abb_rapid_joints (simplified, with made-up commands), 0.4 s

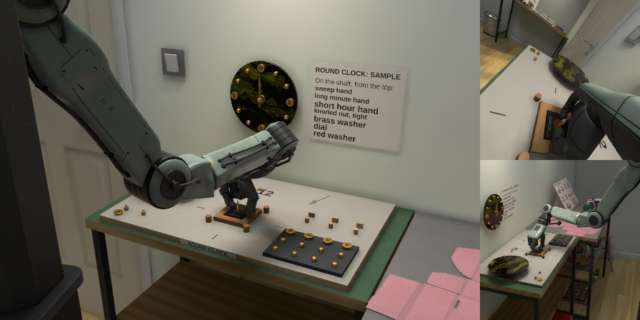R joints 32 24 70 39 -90 -85, 597 -174 882, 2 2 -100, 59 81 3, 8, tips 23 36 129, 24 72 131, 8 54 80, -13 50 71. Torso joints 768. Base. Camera -572 -467 1517, 90 22 -38, 23 -97 -2
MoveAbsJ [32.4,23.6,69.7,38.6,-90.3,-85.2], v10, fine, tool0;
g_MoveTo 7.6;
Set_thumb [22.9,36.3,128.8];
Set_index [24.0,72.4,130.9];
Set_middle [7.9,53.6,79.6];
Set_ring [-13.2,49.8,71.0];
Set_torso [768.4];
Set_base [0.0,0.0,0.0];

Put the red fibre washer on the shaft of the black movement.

MoveAbsJ [32.4,23.6,69.8,38.5,-90.3,-85.2], v10, fine, tool0;
g_MoveTo 8.3;
Set_thumb [22.7,35.2,128.9];
Set_index [23.9,73.3,130.9];
Set_middle [7.9,53.1,79.9];
Set_ring [-13.2,49.3,71.4];
